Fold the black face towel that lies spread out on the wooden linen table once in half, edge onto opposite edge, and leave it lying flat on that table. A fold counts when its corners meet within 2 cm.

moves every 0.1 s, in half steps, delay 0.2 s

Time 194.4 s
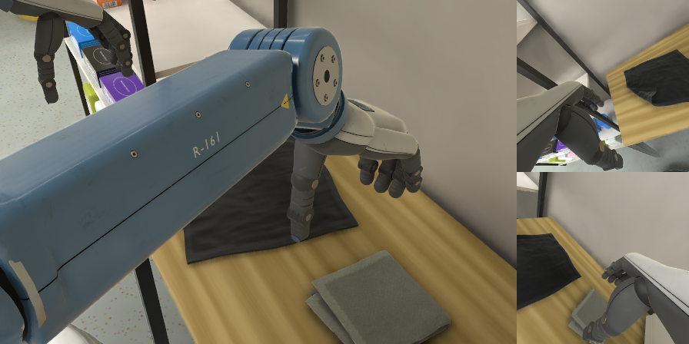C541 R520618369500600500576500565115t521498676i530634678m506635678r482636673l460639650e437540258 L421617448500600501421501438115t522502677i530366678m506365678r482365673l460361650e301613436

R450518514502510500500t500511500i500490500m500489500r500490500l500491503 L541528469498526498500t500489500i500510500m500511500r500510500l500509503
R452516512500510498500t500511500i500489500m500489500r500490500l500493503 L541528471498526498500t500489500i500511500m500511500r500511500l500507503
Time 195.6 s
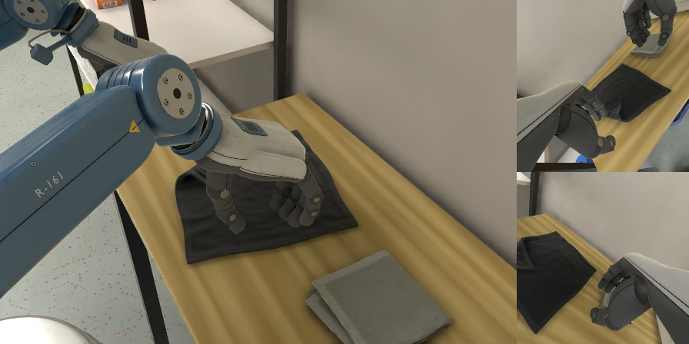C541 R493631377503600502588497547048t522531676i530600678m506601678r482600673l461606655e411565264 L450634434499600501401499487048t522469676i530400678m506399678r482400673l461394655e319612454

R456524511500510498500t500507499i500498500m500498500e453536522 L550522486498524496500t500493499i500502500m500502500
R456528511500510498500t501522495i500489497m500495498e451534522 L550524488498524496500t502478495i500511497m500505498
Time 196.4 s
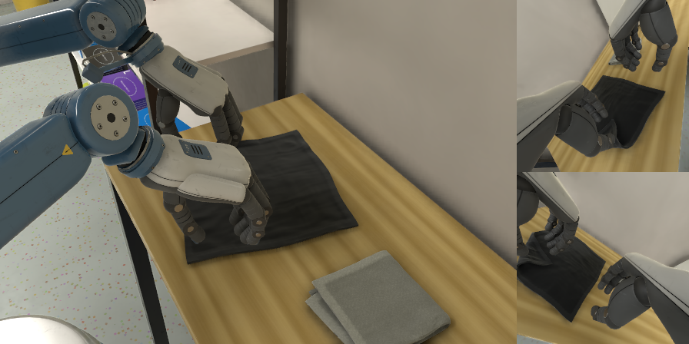C541 R478643382505600501594495534043t521535677i530599678m506598678r482600673l461603655e389579274 L471645429499600501402499522043t521465677i530401678m506401678r482401673l461397655e340605471

R482514505500504498500 L522510493498512498500e529482523
R488508502 L512506496e516492507
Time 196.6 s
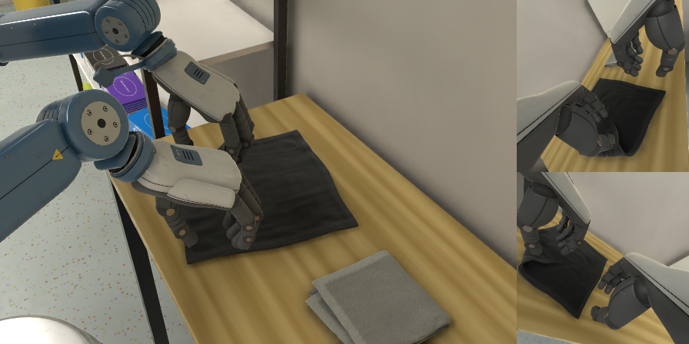C541 R475646382505600501595495532043t521535677i530599678m506599678r482600673l461603655e386581275 L475647428499600501404499528043t521465677i530401678m506401678r482401673l461397655e345602476

R492502502 L504500498498502498500
hold
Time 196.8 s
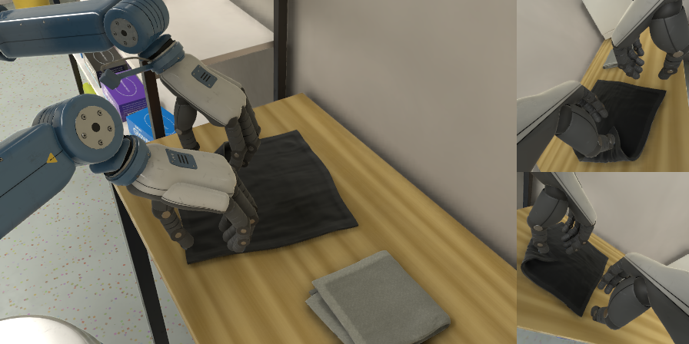C541 R474647383506600501595494531043t521535677i530599678m506599678r482600673l461603655e383582277 L477648428499600501405499531043t521466677i530401678m506401678r482401673l461397655e347601477

hold
hold
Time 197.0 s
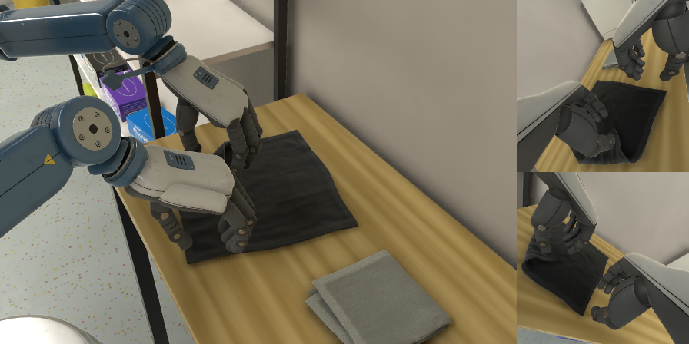C541 R474647383505600501595494531043t521535677i530599678m506599678r482600673l461603655e383582277 L477648428500600500405500531043t521466677i530401678m506401678r482401673l461397655e347601477

hold
hold
R496496498 L496496500
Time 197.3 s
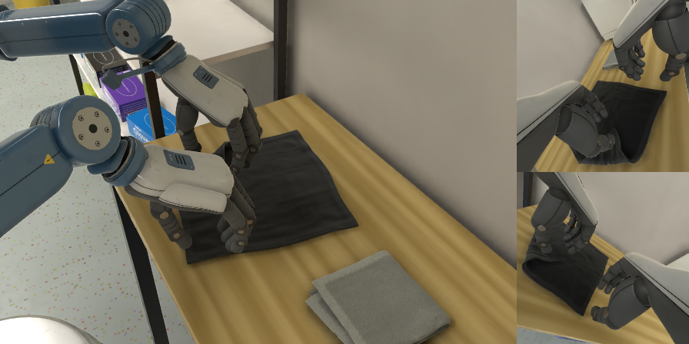C541 R474647383505600501595494531043t521535677i530599678m506599678r482600673l461603655e383582277 L477648428500600500405500531043t521466677i530401678m506401678r482401673l461397655e346601477

hold
R496496500
hold
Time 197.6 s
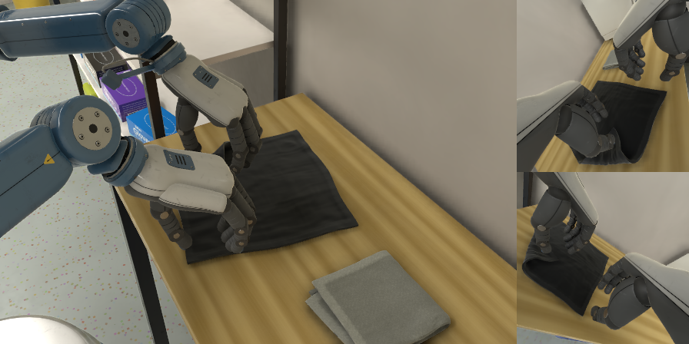C541 R474647383505600501595494531043t521535677i530599678m506599678r482600673l461603655e383582276 L477647428500600500405500531043t521466677i530401678m506401678r482401673l461397655e346601477

hold
R492508508
R487518516500502500500 L498496498
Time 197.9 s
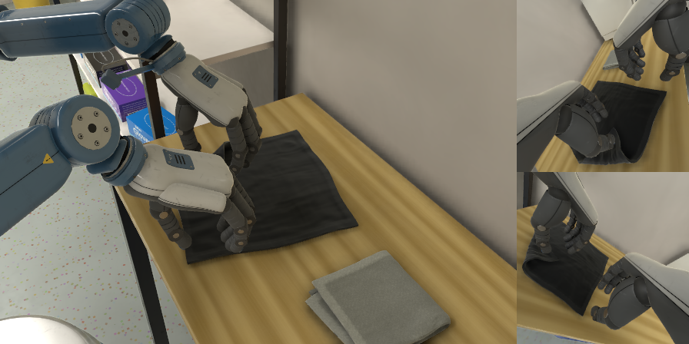C541 R474647383505600501595494531043t521535677i530599678m506599678r482600673l461603655e383582276 L477647428500600500405500531043t521466677i530401678m506401678r482401673l461397655e346601477

R483528523
R483534525502504500500
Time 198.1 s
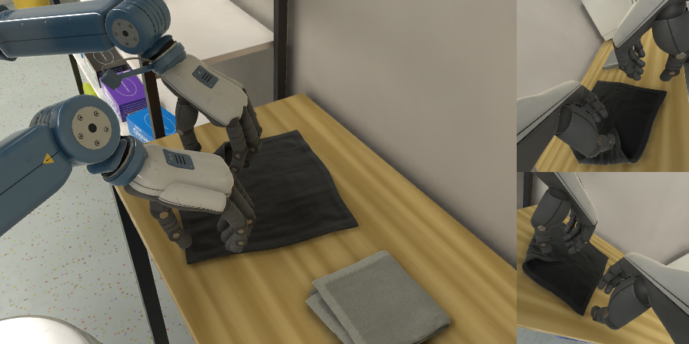C541 R473648384505600501595495531043t521535677i530599678m506599678r482600673l461603655e382583278 L477647428500600500405500531043t521466677i530401678m506401678r482401673l461397655e346601477

R485540521
R489540516500504500500
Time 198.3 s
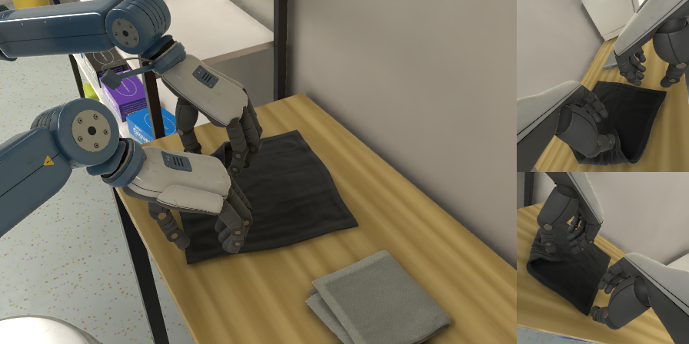C541 R472651386505600501595495530043t521535677i530599678m506599678r482600673l461603655e380586281 L477647428500600500405500531043t521466677i530401678m506401678r482401673l461397655e346601477

R490534508
R494524504
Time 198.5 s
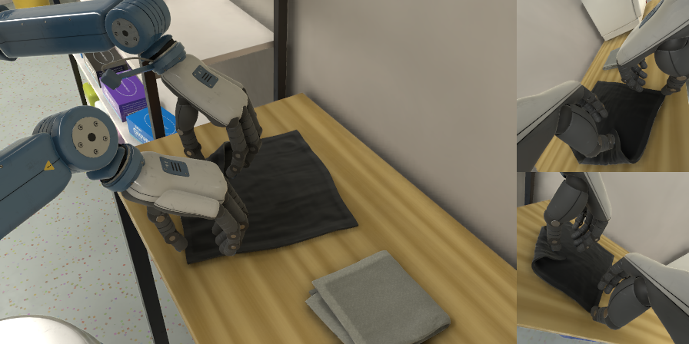C541 R470656388505600502596495529043t521535677i530599678m506599678r482600673l461603655e378588284 L477647428500600500405500531043t521466677i530401678m506401678r482401673l461397655e346601477

hold
hold
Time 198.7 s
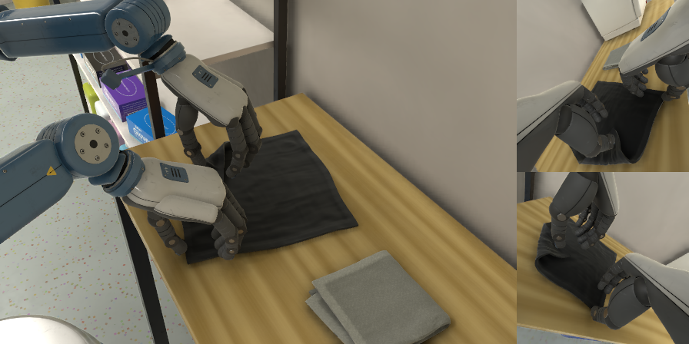C541 R470659389505600501596495528043t521535677i530599678m506599678r482600673l461603655e377589286 L477647428500600500405500531043t521466677i530401678m506401678r482401673l461397655e346601477

R498500500
hold
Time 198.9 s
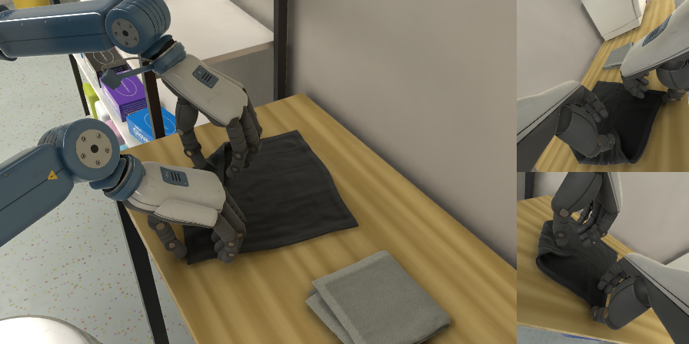C541 R470660389505600501596495528043t521534677i530599678m506599678r482600673l461603655e377589286 L477647428500600500405500531043t521466677i530401678m506401678r482401673l461397655e346601477

hold
R498504500
R498508500e504500500
Rt501500500e504500500
hold
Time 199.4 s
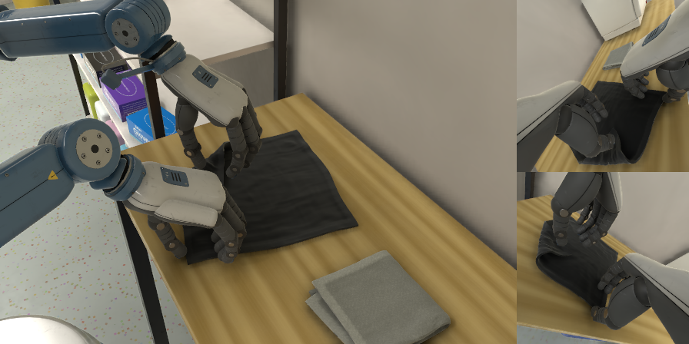C541 R470660389505600501596495528043t521534677i530599678m506599678r482600673l461603655e377589286 L477647428500600500405500531043t521466677i530401678m506401678r482401673l461397655e347601477

hold
R498504500 L494536512
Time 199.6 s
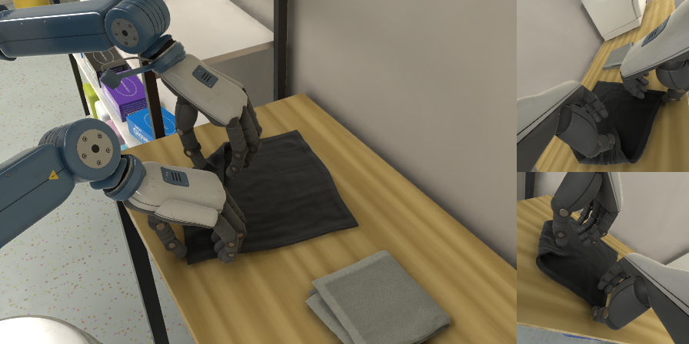C541 R470660389504600501596495528043t521534676i530599678m506599678r482600673l461603655e378589286 L477647428500600500405500531043t521466677i530401678m506401678r482401673l461397655e347601477

R496502500 L489568524
L477562529
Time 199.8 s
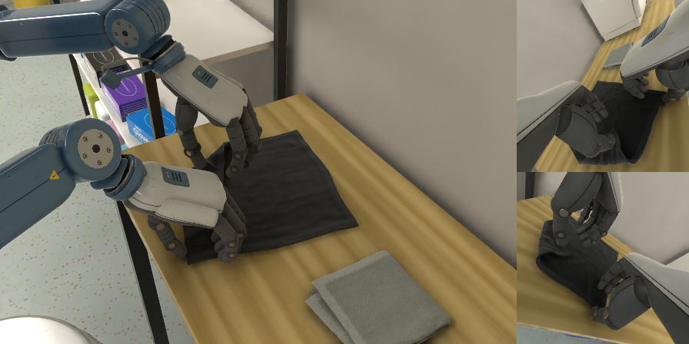C541 R470660389504600501596496528043t521534676i530599678m506599678r482600673l461603655e378589286 L477647428500600500405500531043t521466677i530401678m506401678r482401673l461397655e346601477

Rt502500501 L469522525
L461498525
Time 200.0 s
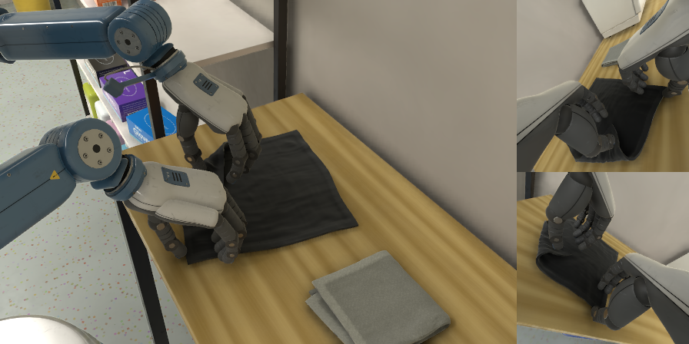C541 R470660389504600501596496528043t521534676i530599678m506599678r482600673l461603655e378589286 L476656431500600500405500531043t521466677i530401678m506401678r482401673l461397655e343602478

L453498532
Rt502499500 L447498536
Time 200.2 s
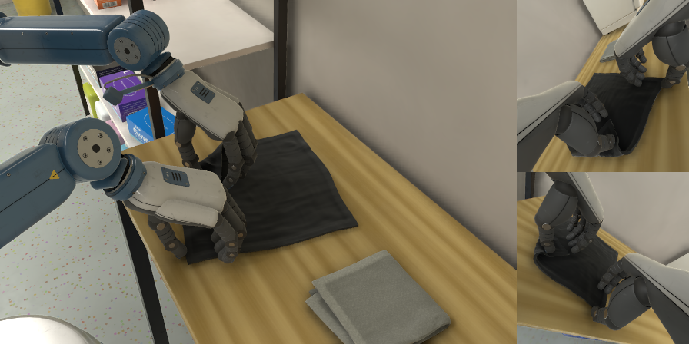C541 R470660389504600501596496528043t521534677i530599678m506599678r482600673l461603655e378589286 L473657433500600500405500531043t521466677i530401678m506401678r482401673l461397655e339603480

R498502500 L441500540
L439500542
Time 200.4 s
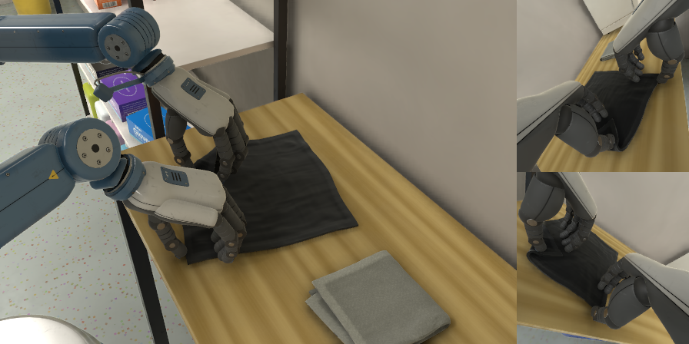C541 R470660389504600501596495528043t521535677i530599678m506599678r482600673l461603655e378589286 L468657436501600500405501531043t521466677i530401678m506401678r482401673l461397655e334604483

L439500542
L437500542
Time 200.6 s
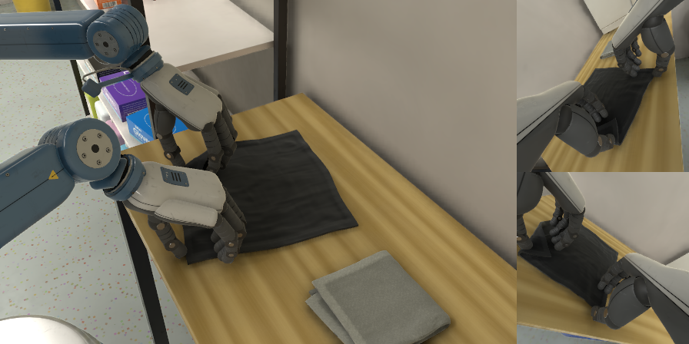C541 R470660389504600501596495528043t521534677i530599678m506599678r482600673l461603655e378589286 L462657440501600500405501531043t521466677i530401678m506401678r482401673l461397655e328605487

L437500542
L441498540
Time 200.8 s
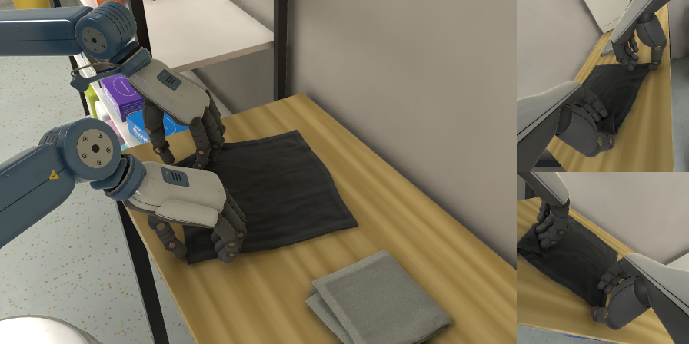C541 R470660389505600501596495528043t521534677i530599678m506599678r482600673l461603655e378589286 L456657445501600500405501531043t521466677i530401678m506401678r482401673l461397655e321605490

L447498536
L451500532
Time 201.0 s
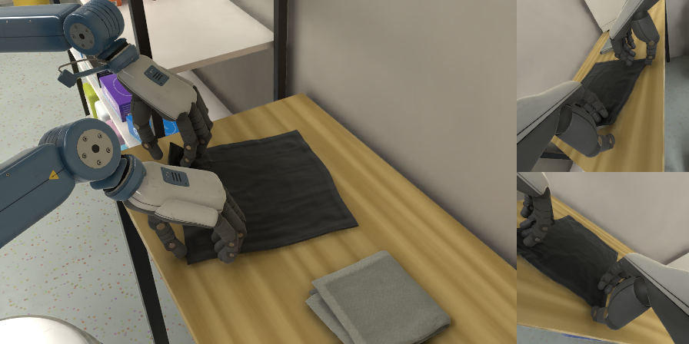C541 R470660389505600501596495528043t521534677i530599678m506599678r482600673l461603655e378589286 L450657449501600500405501531043t521466677i530401678m506401678r482401673l461397655e315604493

L457500529500498502500
L471490521500490500500
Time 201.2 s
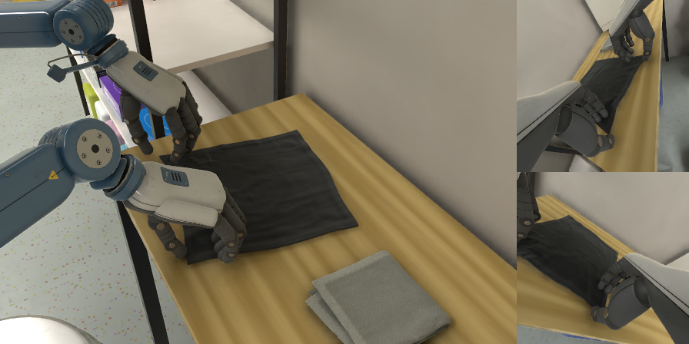C541 R470660389505600501596495528043t521534677i530599678m506599678r482600673l461603655e378589286 L445657453501600500405501531043t521466677i530401678m506401678r482401673l461397655e310604496

L486478510500480500500
L500472504500474498500
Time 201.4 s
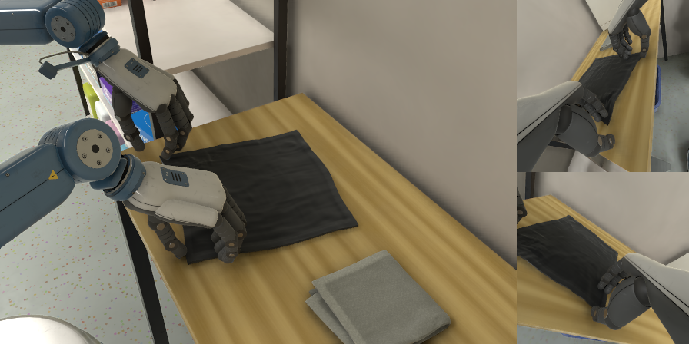C541 R470660389505600501596495528043t521534677i530599678m506599678r482600673l461603655e378589286 L441657455501600500405501530043t521466677i530401678m506401678r482401673l461397655e306604497

L508470502500470498500
L516472499502468498500
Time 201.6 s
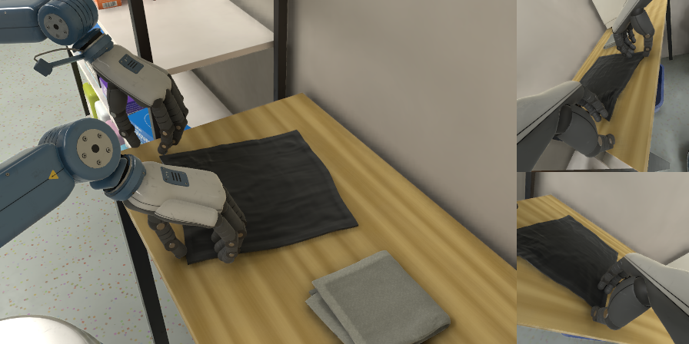C541 R470660389505600501596495528043t521534677i530599678m506599678r482600673l461603655e378589285 L440654456501600499402501522043t521466677i530401678m506401678r482401673l461397655e304605494

L524474495502466498500
L528480495502464498500
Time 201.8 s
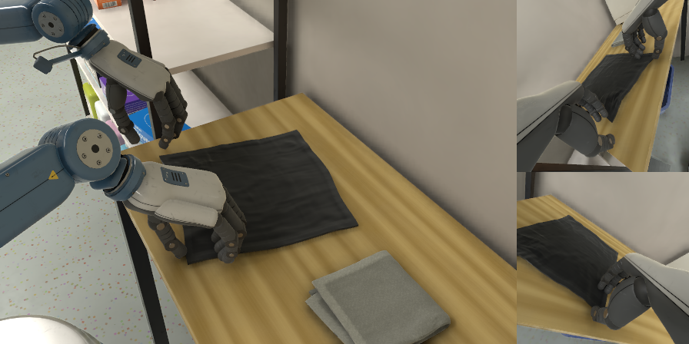C541 R470660389505600501596495528043t521534677i530599678m506599678r482600673l461603655e378589286 L441652457502600499401502511043t521466677i530401678m506401678r482401673l461397655e305607489

L530482493502464496500
L528488493502468496500
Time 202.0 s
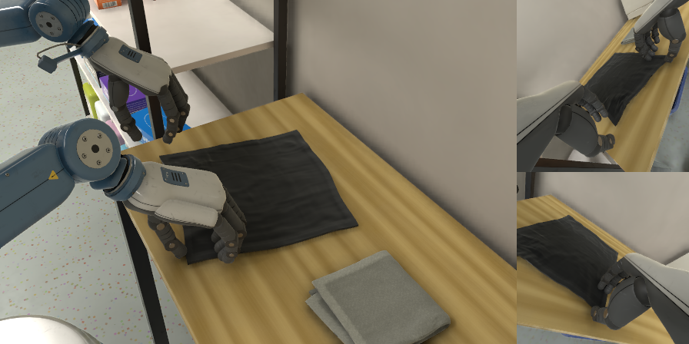C541 R470660389505600501596495528043t521534677i530599678m506599678r482600673l461603655e378589286 L444649456503600500400503499043t521466677i530401678m506401678r482401673l461397655e306609482

L526490493502472498500
L518494495502480498500
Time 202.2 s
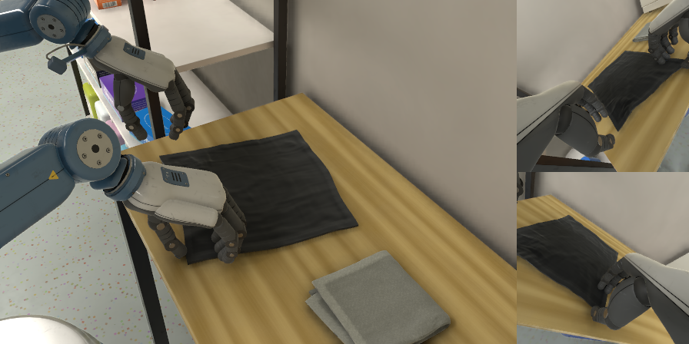C541 R470660389505600501596495528043t521534677i530599678m506599678r482600673l461603655e378589286 L447648456504600500401504486043t521466677i530401678m506401678r482401673l461397655e308611475

L514494496502486498500
L506496498502492498500
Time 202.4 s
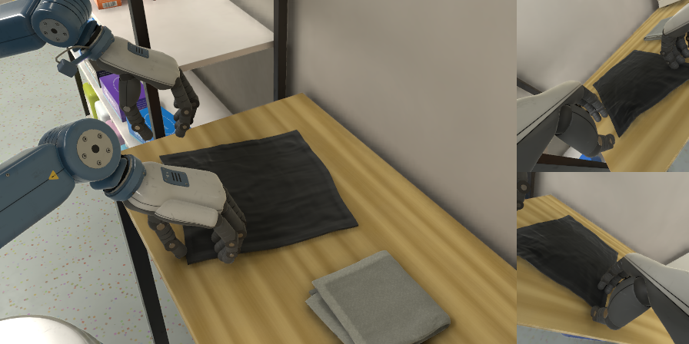C541 R470660389505600501596495528043t521534677i530599678m506599678r482600673l461603655e378589286 L449648455504600500403504477043t521466677i530401678m506401678r482401673l461397655e311612470

hold
L498498500
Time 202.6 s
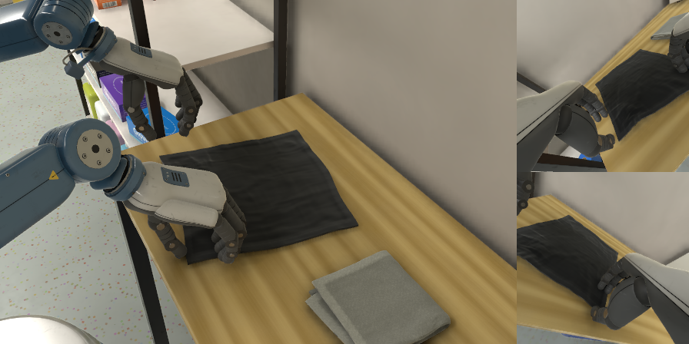C541 R470660389505600501596495528043t521534677i530599678m506599678r482600673l461603655e378589286 L451647455505600501404505473043t521466677i530401678m506401678r482401673l461397655e311612468

L498498500500500500500
L498502498
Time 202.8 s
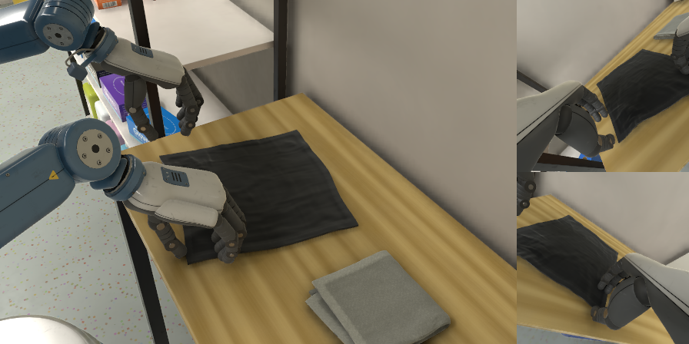C541 R470660389505600501596495528043t521534677i530599678m506599678r482600673l461603655e378589286 L451647455505600501404506473043t521466677i530401678m506401678r482401673l461397655e311612468

L502514490
L505530482
L507546478e506500490
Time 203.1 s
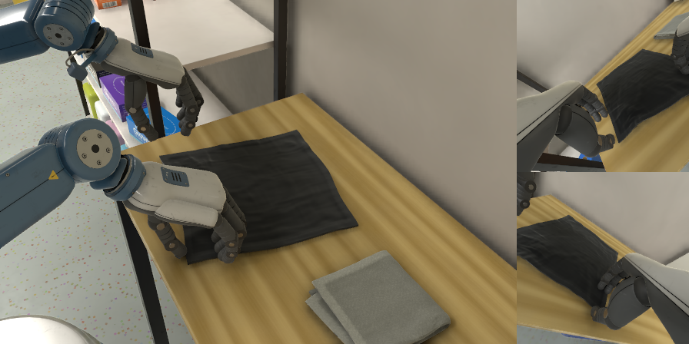C541 R470660389505600501596495528043t521534677i530599678m506599678r482600673l461603655e378589286 L451648455505600501404505472043t521466677i530401678m506401678r482401673l461397655e312612468

L507554480
L504548488
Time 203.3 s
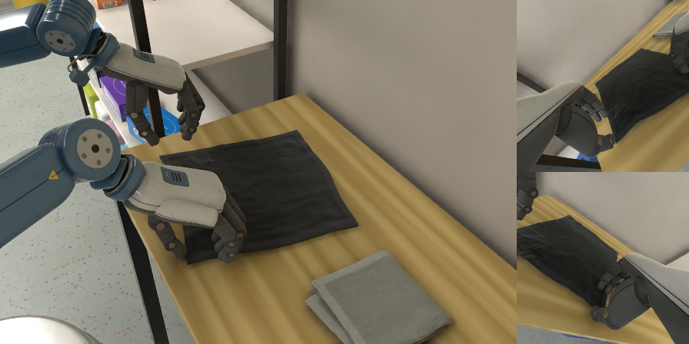C541 R470660389505600501596495528043t521534677i530599678m506599678r482600673l461603655e378589286 L452651453505600501404505472043t521466677i530401678m506401678r482401673l461397655e312612466

L500536494
L498516500
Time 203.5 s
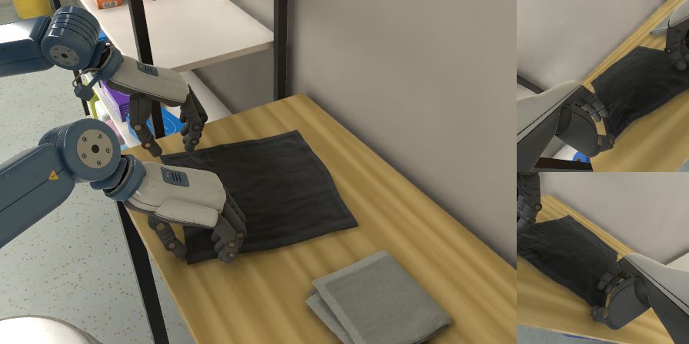C541 R470660389505600501596495528043t522534677i530599678m506599678r482600673l461603655e378589286 L453657451505600501404505473043t521466677i530401678m506401678r482401673l461397655e312612465

hold
hold
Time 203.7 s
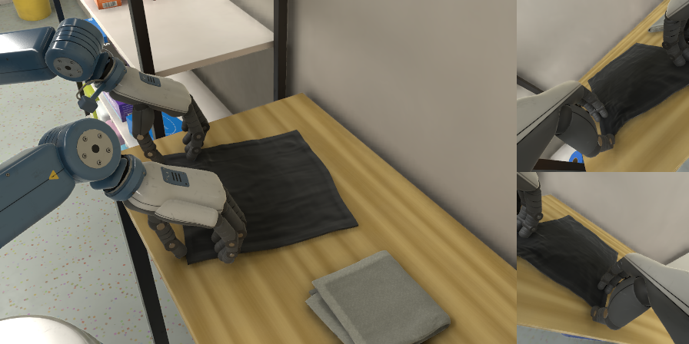C541 R470660389505600501596495528043t522534677i530599678m506599678r482600673l461603655e378589286 L453659450505600501404505473044t521466677i530401678m506401678r482401673l461397655e312612465

Rt500501500i500498500m500498500r500498500l500498500 L498506502t500499500i500502500m500502500r500502500l500502500
Rt500504500i500495500m500495500r500495500l500495500 L498502500t500495500i500505500m500505500r500505500l500505500
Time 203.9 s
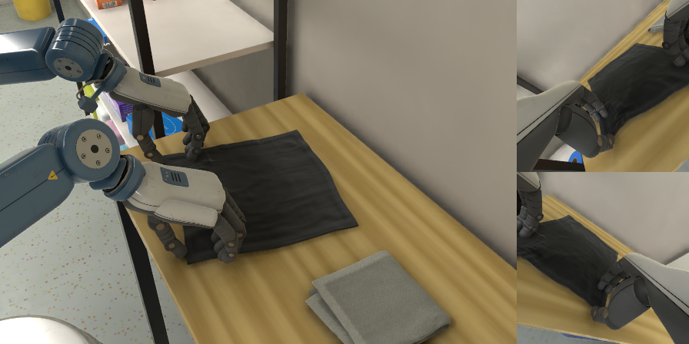C541 R470660389505600501596495528043t522534677i530599678m506599678r482600673l461603655e378589286 L453660450505600501404505473043t521465677i530401678m506401678r482401673l461397655e312612465

Rm500495500l500495500 Lm500505500l500505500
Rt500505500i500495500m500495500r500495500l500495500 L496502500i500505500m500505500r500505500l500505500
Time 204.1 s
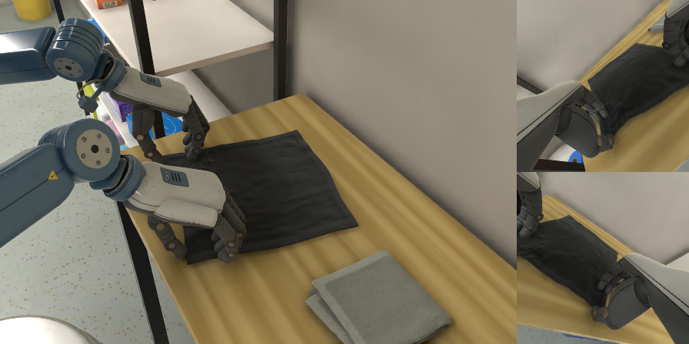C541 R470660389505600501596495528042t521534677i530598678m506598678r482599673l461602655e378589286 L453660450504600501404505473043t521466677i530402678m506402678r482402673l461398655e313612465

Rt500505500i500495500m500495500r500495500l500495500 L496502502t501495500i500505500m500505500r500505500l500505500
Rt500505500i500495500m500495500r500495500l500495500 Lt501495500i500505500m500505500r500505500l500505500
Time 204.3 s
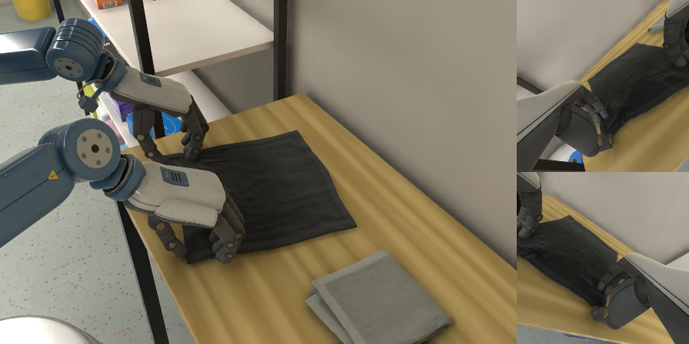C541 R470660389505600501596495528037t521536677i530594678m506594678r482595673l461598655e378589286 L453659450505600501404505473037t521463677i530406678m506405678r482405673l461402655e312612465

Rt500506500i500495500m500494500r500495500l501495500 Lt500494500i500505500m500506500r500505500l500505500
Rt500506500i500495500m500494500r500495500l501495500 Lt500494500i500505500m500506500r500505500l500505500
